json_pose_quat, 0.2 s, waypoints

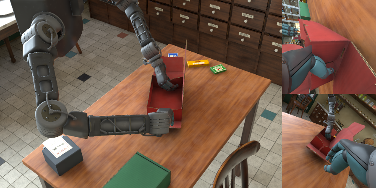R 500 -285 926, 13 21 -97, -3 98 21, 16, tips 15 31 124, 21 62 125, 5 63 126, -13 63 122. L 503 103 820, 71 10 -69, 2 99 17, 0, tips 18 -40 123, 21 -53 124, 5 -48 123, -11 -48 120. Base. Camera 597 -1230 1914, -15 75 -65, 99 16 -5
{"right": {"position": [0.500, -0.285, 0.926], "rotation": [0.068, -0.007, 0.992, 0.107], "gripper": 0.016, "thumb": [0.015, 0.031, 0.124], "index": [0.021, 0.062, 0.125], "middle": [0.005, 0.063, 0.126], "ring": [-0.013, 0.063, 0.122]}, "left": {"position": [0.503, 0.103, 0.820], "rotation": [0.385, 0.043, 0.919, 0.072], "gripper": 0.000, "thumb": [0.018, -0.040, 0.123], "index": [0.021, -0.053, 0.124], "middle": [0.005, -0.048, 0.123], "ring": [-0.011, -0.048, 0.120]}, "base": [0.000, 0.000, 0.000]}

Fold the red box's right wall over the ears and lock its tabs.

{"right": {"position": [0.502, -0.313, 0.887], "rotation": [0.069, -0.005, 0.988, 0.140], "gripper": 0.017, "index": [0.021, 0.061, 0.125], "middle": [0.004, 0.063, 0.126], "ring": [-0.013, 0.064, 0.122]}, "left": {"position": [0.505, 0.107, 0.808], "rotation": [0.389, 0.043, 0.917, 0.077], "thumb": [0.019, -0.066, 0.110], "index": [0.020, -0.036, 0.117], "middle": [0.004, -0.043, 0.121]}}
